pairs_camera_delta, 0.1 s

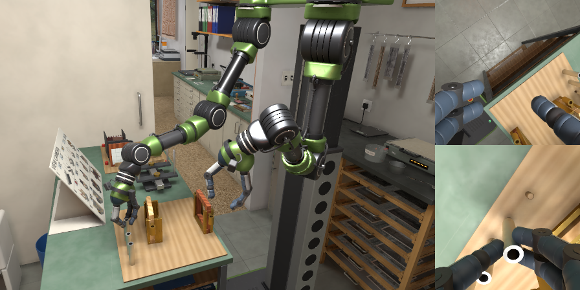R -308 258 1023, -4 93 37, 45 -32 83, 7, tips 0 -11 144, 12 13 146, -12 14 146. L 15 135 785, -28 92 27, -92 -33 19, 46, tips 0 32 145, 12 -31 147, -12 -31 147. Base. Camera 1605, 4 -93 -38

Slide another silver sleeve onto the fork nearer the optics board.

R: position x=+5 y=-43 z=+10 rotation rx=+0.0 ry=+0.9 rz=+0.3 grip=-7 thumb thumb_x=+0 thumb_y=+7 thumb_z=-3 index index_x=+0 index_y=-7 index_z=-3 middle middle_x=+0 middle_y=-6 middle_z=-2 | L: position x=+0 y=+0 z=+0 grip=+1 thumb thumb_x=+0 thumb_y=+0 thumb_z=+0 index index_x=+0 index_y=+0 index_z=+0 middle middle_x=+0 middle_y=+0 middle_z=+0 | base forward=+0 left=+0 turn_left=+0.0
